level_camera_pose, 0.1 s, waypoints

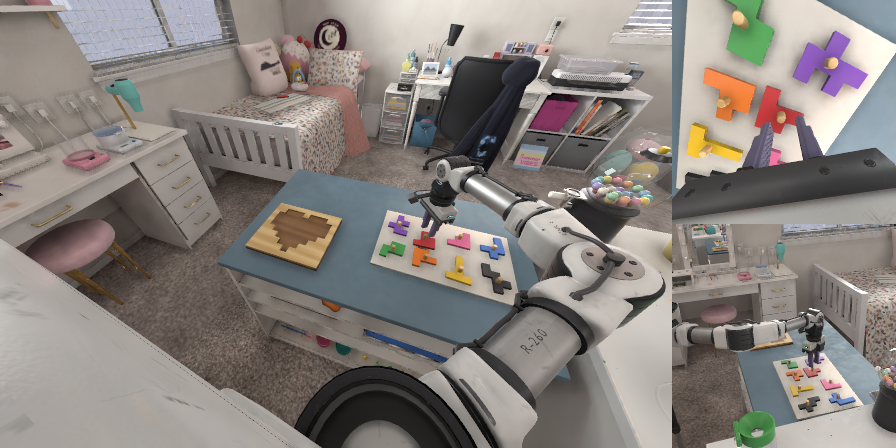R 306 534 514, 0 100 0, -25 0 97, 32. Base. Camera 594, 0 70 71, 100 0 0
R576633378500600500475500597032 B500500500

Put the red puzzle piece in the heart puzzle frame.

R576634378500600500475500597032 B499500500
